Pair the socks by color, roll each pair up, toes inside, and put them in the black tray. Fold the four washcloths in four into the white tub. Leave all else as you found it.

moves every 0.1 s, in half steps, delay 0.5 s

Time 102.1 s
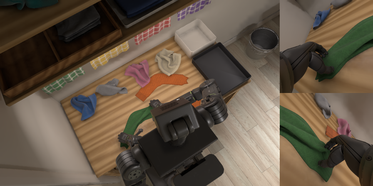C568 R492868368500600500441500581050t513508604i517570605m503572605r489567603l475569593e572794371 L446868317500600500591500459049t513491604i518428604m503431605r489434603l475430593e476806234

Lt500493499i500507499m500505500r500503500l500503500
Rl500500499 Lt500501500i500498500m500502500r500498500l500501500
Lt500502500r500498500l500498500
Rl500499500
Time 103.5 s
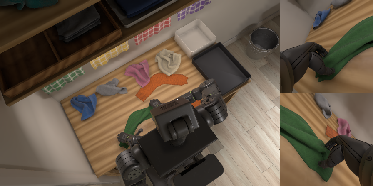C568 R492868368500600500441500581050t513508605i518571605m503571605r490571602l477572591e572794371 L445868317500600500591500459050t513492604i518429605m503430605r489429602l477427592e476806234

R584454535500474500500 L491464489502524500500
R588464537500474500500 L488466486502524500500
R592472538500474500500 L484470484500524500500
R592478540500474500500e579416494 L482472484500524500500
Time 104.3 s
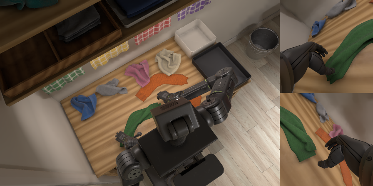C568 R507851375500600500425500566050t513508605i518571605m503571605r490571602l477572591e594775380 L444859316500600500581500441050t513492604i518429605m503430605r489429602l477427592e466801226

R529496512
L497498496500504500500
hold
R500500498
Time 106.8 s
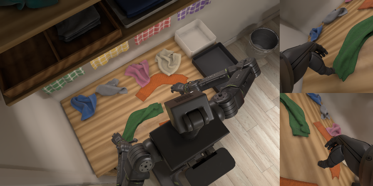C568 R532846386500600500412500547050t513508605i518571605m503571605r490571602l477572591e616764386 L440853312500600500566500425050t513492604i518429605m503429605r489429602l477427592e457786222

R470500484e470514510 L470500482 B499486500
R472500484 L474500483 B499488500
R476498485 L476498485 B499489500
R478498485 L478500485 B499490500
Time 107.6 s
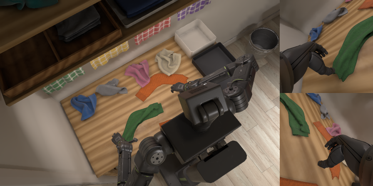C568 R532846387500600500412500547050t513508605i518571605m503571605r490571602l477572591e618771395 L440853312500600500567500426050t513492604i518429605m503430605r489429602l477427592e462779225

R497498496 L497498496
hold
hold
hold
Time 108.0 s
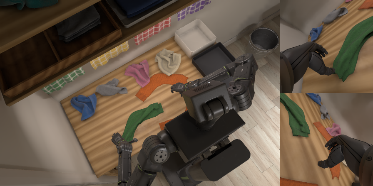C568 R531846386500600500412500548050t513508605i518571605m503571605r490571602l477572591e618773397 L439853312500600500567500426050t513492604i518429605m503429605r489429602l477427592e463776227

hold
hold
R502492498e500494500 L502492498e500494500
R502478498e500478500 L502478498e500478500
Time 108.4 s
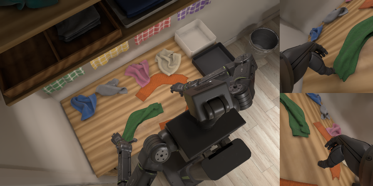C568 R531846386500600500412500548050t513508605i518571605m503571605r490571602l477572591e618773398 L439853312500600500567500426050t513492604i518429605m503429605r489429602l477427592e464776227

R502460498e500462500 L500460498e500460500
R502446498e500450500 L500446498e498448500
R502444498e500448500 L502442498e498446500
R500450498e500450500 L502450498e500450500
R500466500e498464500 L502466498e502466502
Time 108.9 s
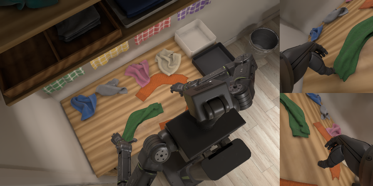C568 R531846386500600500412500547050t513508605i518571605m503571605r490571602l477572591e618773398 L439852312500600500567500426050t513492604i518429605m503429605r489429602l477427592e463775227

hold
hold
R502498498
hold
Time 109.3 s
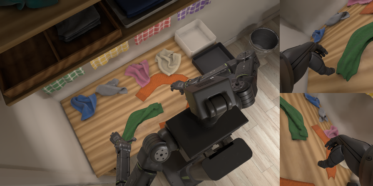C568 R531838386500600500412500547050t513508605i518571605m503571605r490571602l477572591e618766398 L439844311500600500567500426050t513492604i518429605m503430605r489429602l477427592e463768227

hold
L502504498502506500500t500499500i500501500m500501500r500504500l500504500
L505510495502514500500t500490499i500505500m500502500
L505518493504524500500t500497500i500503500r500502500l500502500
L505522491504530500500t500494500i500504500m500502500r500501500l500501500
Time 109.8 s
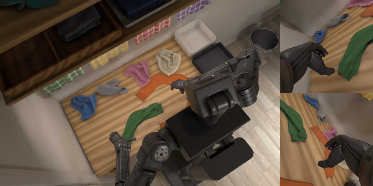C568 R531834386500600500412500547050t513508605i518571605m503571605r490571602l477572591e618761398 L439840311500600500567500426050t513492604i518429605m503429605r489429602l477427592e463763227

L505526489504534500500t500502500i500501500m500502500
L503526488504536500500
L505528491506538501500t500502500
L503526492506538501500
L505528493506536501500
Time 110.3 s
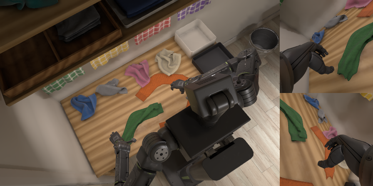C568 R531834386500600500412500547050t513508605i518571605m503571605r490571602l477572591e618761398 L439842311500600501561501421042t513486604i518433605m503431605r489433602l477431592e462762227

L503526492504536500500
L503528492504536500500
L503528492506536501500
L503528494506536501500
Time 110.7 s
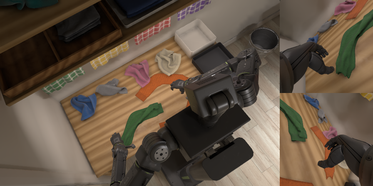C568 R531834386500600500412500547050t513508605i518571605m503571605r490571602l477572591e618761398 L440847310500600504543503410042t513488604i518434605m503433605r490433602l477431592e457758228

L503528494506536501500
L503526494504536500500
L501526494504536500500
L502528496504536500500
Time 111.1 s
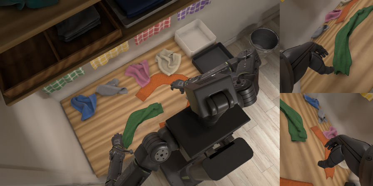C568 R531834386500600500412500547050t513508605i518571605m503571605r490571602l477572591e618761398 L440852309500600507522506403042t513488604i518434605m503433605r490433602l477431592e450756232

L500528496504536500500
L502526496504534500500
L502522496504530500500
L502518498504524500500
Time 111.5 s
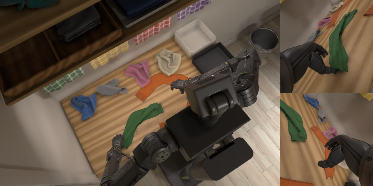C568 R531834386500600500412500547050t513508605i518571605m503571605r490571602l477572591e618761398 L440857308502599510500510401042t513488604i518434605m503433605r490433602l477431592e445756238

L502514498502518500500
L502508498500512500500
hold
hold
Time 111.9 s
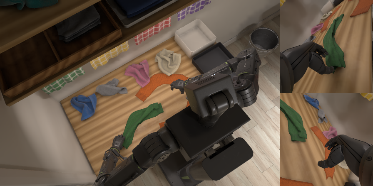C568 R531834386500600500412500547050t513508605i518571605m503571605r490571602l477572591e618761398 L440862308504599512481512403042t513488604i518434605m503433605r490433602l477431592e442758244

hold
hold
hold
L502498500
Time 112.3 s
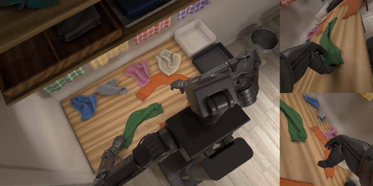C568 R531834386500600500412500547050t513508605i518571605m503571605r490571602l477572591e618761398 L441865307505599513467514407042t513488604i518434605m503433605r490433602l477431592e441761247

L502496502
hold
L502498500
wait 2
L504504499
L504508497
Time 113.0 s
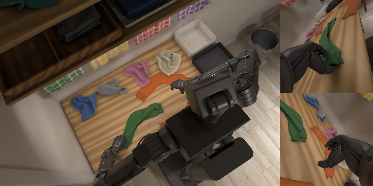C568 R531834386500600500412500547050t513508605i518571605m503571605r490571602l477572591e618761398 L441865308505599513466514407042t513488604i518434605m503433605r490433602l477431592e441761248

L504510497
L504512497
L504512497
L506512497
hold
Lt500497500i500502500m500502500r500503500l500503500
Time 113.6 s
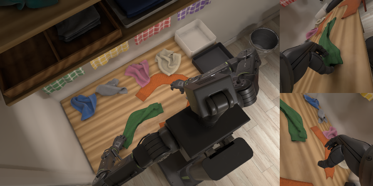C568 R531834386500600500412500547050t513508605i518571605m503571605r490571602l477572591e618761398 L441866308505599513466514407042t513488604i518434605m503433605r490433602l477431592e441761248

L504504500502500500500t501495500i500505500m500504500r500505500l500505500
L503504504m500504500r500505500l500505500
L503504506i500504500m500504500r500505500l500505500
L505504507i500504500m500504500r500505500l500505500
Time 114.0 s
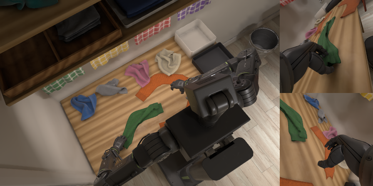C568 R531834386500600500412500547050t513508605i518571605m503571605r490571602l477572591e618761398 L441868307505599513466514407042t512488604i518434605m503433605r490433602l477431592e442763248

L505504507i500504500m500504500r500505500l500505500
L505504509t500496500i500504500m500504500r500505500l500505500
L505504509t500496500i500504500m500504500r500505500l501505500
L505506509t500495500i500504500m500504500r500505500l501505500
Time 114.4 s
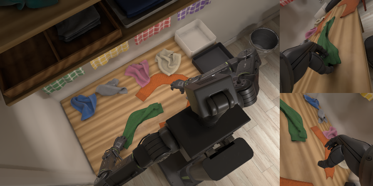C568 R531834386500600500412500547050t513508605i518571605m503571605r490571602l477572591e618761398 L442868307505599513466514407036t512487604i518438605m503437605r490438602l476437592e442763248

L507506507i500504500m500504500r500505500l500505500
L507506507t500495500i500504500m500504500r500505500l500505500
L507506509t500495500i500505500m500504500r500505500l500505500
L505504509t500495500i500505500m500504500r500505500l500505500
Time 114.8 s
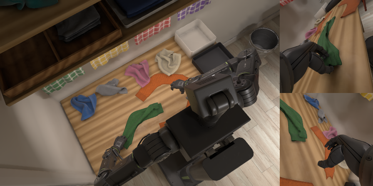C568 R531834386500600500412499547050t513508605i518571605m503571605r490571602l477572591e618761398 L442868309505599513466514407031t513485604i518442605m503442605r490444602l476443592e442763249

L505506509t500494500i500505500m500504500r500505500l500505500
L505506509t500494500i500505500m500504500r500505500l500505500
L505506509t500494500i500505500m500504500r500506500l500506500
L505506509t500493500i500506500m500504500r500506500l500505500
